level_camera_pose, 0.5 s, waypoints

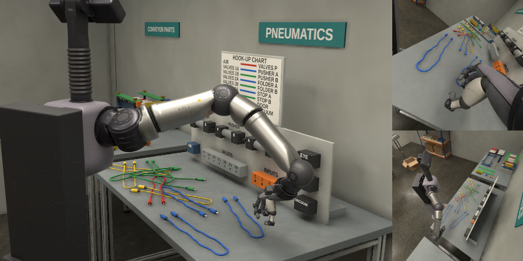R 190 544 1190, -19 98 -9, -39 1 92, 20, tips 14 17 91, 14 62 92, 5 36 62, -8 34 55. Base. Camera 1488, 0 23 97, 100 -1 0
R547636548481598491461501592020t500500500i500500500m500500500r500500500 B500500500

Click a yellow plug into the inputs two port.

R555645567480598496481500598011t500507498i501490497m501500500
